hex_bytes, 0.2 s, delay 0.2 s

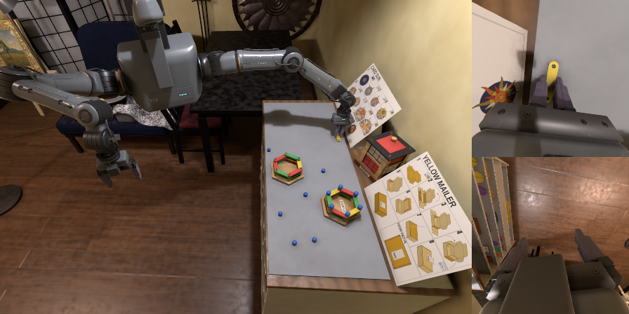R -441 733 556, 0 100 0, -96 0 -28, 94. L 524 987 1022, -2 98 -21, -100 0 7, 17. Base. Camera 1011, -3 75 66, 100 4 0

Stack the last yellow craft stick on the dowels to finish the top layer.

80080080080080080000084D856702800800800FFF800800800
